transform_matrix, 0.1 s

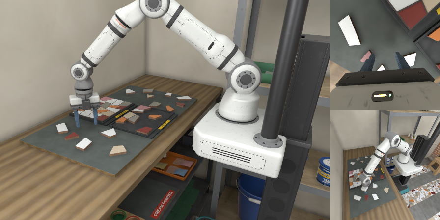R 617 228 61, 0 0 -100, -64 -77 0, 61. Base. Camera -115 985 573, 41 -82 -40, -89 -46 4
matrix: 0.769 -0.639 0.003 0.617 -0.639 -0.769 -0.004 0.228 0.005 0.001 -1.000 0.061; gripper: 0.061
base: 0.000 0.000 0.000

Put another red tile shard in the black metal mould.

matrix: 0.918 -0.396 0.005 0.640 -0.396 -0.918 0.004 0.276 0.003 -0.005 -1.000 0.052
